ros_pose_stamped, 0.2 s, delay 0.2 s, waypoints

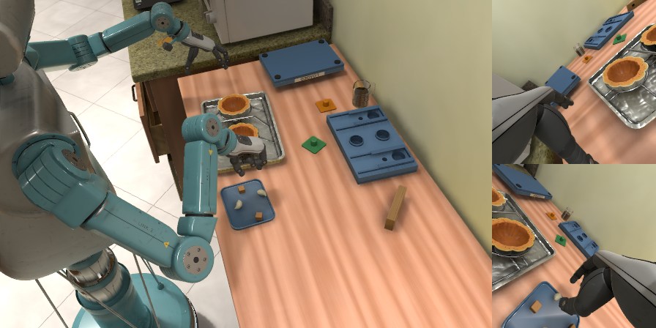R 467 -204 102, 1 1 -100, 98 -21 1, 20, tips 16 22 124, 16 69 125, 6 44 74. L 599 259 101, 0 0 -100, -92 38 0, 96, tips 15 17 120, 21 -107 124, 4 -111 123. Base. Camera 86 -913 969, 32 61 -72, 84 -54 -9
right_pose: {position: {x: 0.4672, y: -0.2039, z: 0.1021}, orientation: {x: -0.778, y: -0.629, z: -0.005, w: 0.000}}
right_gripper: {position: 0.0197}
right_thumb: {thumb_x: 0.0157, thumb_y: 0.0220, thumb_z: 0.1241}
right_index: {index_x: 0.0160, index_y: 0.0695, index_z: 0.1248}
right_middle: {middle_x: 0.0058, middle_y: 0.0438, middle_z: 0.0737}
left_pose: {position: {x: 0.5988, y: 0.2594, z: 0.1014}, orientation: {x: 0.556, y: -0.831, z: 0.000, w: 0.002}}
left_gripper: {position: 0.0960}
left_thumb: {thumb_x: 0.0152, thumb_y: 0.0171, thumb_z: 0.1202}
left_index: {index_x: 0.0213, index_y: -0.1071, index_z: 0.1236}
left_middle: {middle_x: 0.0040, middle_y: -0.1115, middle_z: 0.1228}
base: {forward: 0.0000, left: 0.0000, turn_left: 0.000}

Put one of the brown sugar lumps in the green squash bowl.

right_pose: {position: {x: 0.4376, y: -0.2681, z: 0.0821}, orientation: {x: -0.849, y: -0.529, z: -0.002, w: 0.002}}
right_gripper: {position: 0.0000}
right_thumb: {thumb_x: 0.0156, thumb_y: 0.0318, thumb_z: 0.1224}
right_index: {index_x: 0.0162, index_y: 0.0608, index_z: 0.1234}
right_middle: {middle_x: 0.0063, middle_y: 0.0432, middle_z: 0.0723}
left_pose: {position: {x: 0.5993, y: 0.2601, z: 0.1020}, orientation: {x: 0.556, y: -0.831, z: 0.000, w: 0.002}}
left_thumb: {thumb_x: 0.0157, thumb_y: 0.0176, thumb_z: 0.1200}
left_index: {index_x: 0.0207, index_y: -0.1105, index_z: 0.1211}
left_middle: {middle_x: 0.0041, middle_y: -0.1110, middle_z: 0.1226}
base: {forward: 0.0000, left: 0.0006, turn_left: 0.000}
